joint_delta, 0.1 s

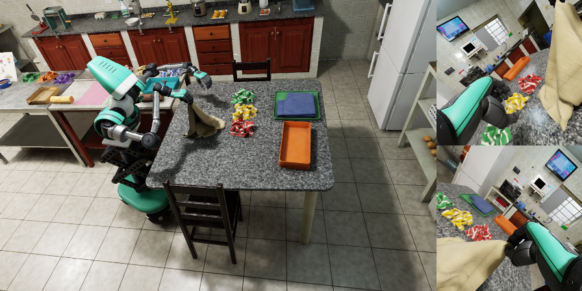R joints 88 19 -48 114 30 -105 53, 542 -3 1098, 37 5 -93, 92 12 37, 0, tips 15 46 121, 18 62 126, 3 60 125, -12 54 122, -28 56 109. L joints 76 84 -54 102 114 -41 -28, 585 332 1000, 36 -24 -90, -74 52 -43, 37, tips 15 -21 125, 21 -73 125, 4 -73 125, -12 -74 122, -28 -76 109. Torso joints 174. Base. Camera 1044 -1476 2109, -18 72 -68, 98 12 -13

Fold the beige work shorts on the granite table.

R521509523507503498485500t504526485i502476490m502490496r500501500l500501500 L487508507504567503435508t500504500i500497500m500497500r500497500l501497500 B500500500
